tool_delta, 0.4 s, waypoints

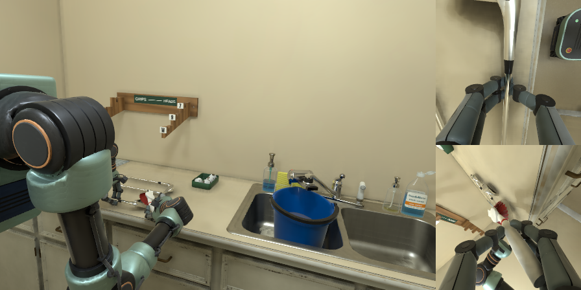R -221 448 902, -53 33 78, -34 76 -55, 6, tips 0 -13 144, 12 11 146, -12 9 146. L -413 491 1010, 5 99 13, -35 14 -93, 0, tips 0 3 142, 12 -1 143, -12 0 144. Base. Camera 510, 1 21 98, 100 -6 0

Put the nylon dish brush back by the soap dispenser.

R514492509499500500494t500522489i500477488m500482491 L500499500t500484490i500513493m500513493 B500500500
